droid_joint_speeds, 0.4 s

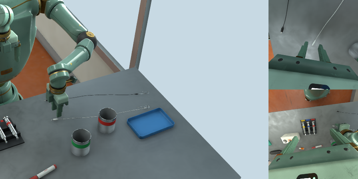R joints 139 36 -99 103 -98 120 -155, 434 -154 309, 0 0 -100, 0 100 0, 110. L joints 88 11 -79 78 117 -120 9, 535 31 50, -1 1 -100, 99 -11 -2, 36. Torso joints 271. Camera 1693 -767 1385, -52 56 -64, 64 76 14

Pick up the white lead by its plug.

[0.00, 0.00, 0.00, 0.00, 0.00, 0.00, 0.00, 0.00, -0.20, -0.07, 0.07, -0.09, -0.25, 0.06, -0.60, 0.67, 0.000]
